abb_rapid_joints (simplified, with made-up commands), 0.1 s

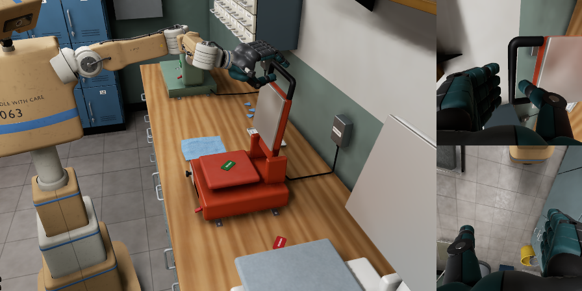R joints 55 16 60 18 -114 -81, 661 -241 214, 0 0 -100, 0 100 0, 156, tips 0 -96 181, 43 93 184, 14 93 184, -14 93 184, -43 93 184. L joints 8 96 98 24 -98 84, 412 823 541, 6 95 -29, -5 -29 -96, 40, tips 0 35 180, 43 -31 184, 14 -31 184, -14 -31 184, -43 -31 184. Torso joints 690. Camera 1400 131 1002, -75 36 -55, 44 90 -1
T_ROB_R: MoveAbsJ [55.4,15.7,60.2,17.9,-113.9,-81.2], v10, fine, tool0;
T_ROB_R: g_MoveTo 156.4;
T_ROB_R: Set_thumb [0.0,-95.8,180.6];
T_ROB_R: Set_index [42.7,92.9,183.7];
T_ROB_R: Set_middle [14.2,92.9,183.7];
T_ROB_R: Set_ring [-14.2,92.9,183.7];
T_ROB_R: Set_little [-42.7,92.9,183.7];
T_ROB_L: MoveAbsJ [7.7,96.5,98.0,23.7,-98.0,84.1], v10, fine, tool0;
T_ROB_L: g_MoveTo 40.1;
T_ROB_L: Set_thumb [0.0,34.6,180.4];
T_ROB_L: Set_index [42.7,-31.3,183.7];
T_ROB_L: Set_middle [14.2,-31.3,183.7];
T_ROB_L: Set_ring [-14.2,-31.3,183.7];
T_ROB_L: Set_little [-42.7,-31.3,183.7];
Set_torso [689.7];

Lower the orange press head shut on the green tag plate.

T_ROB_L: MoveAbsJ [7.1,97.6,96.8,26.0,-96.3,84.1], v100, fine, tool0;
T_ROB_L: g_MoveTo 38.5;
T_ROB_L: Set_thumb [0.0,32.6,180.4];
T_ROB_L: Set_index [42.7,-30.9,183.3];
T_ROB_L: Set_middle [14.2,-30.3,183.7];
T_ROB_L: Set_ring [-14.2,-30.3,183.7];
T_ROB_L: Set_little [-42.7,-30.9,183.3];
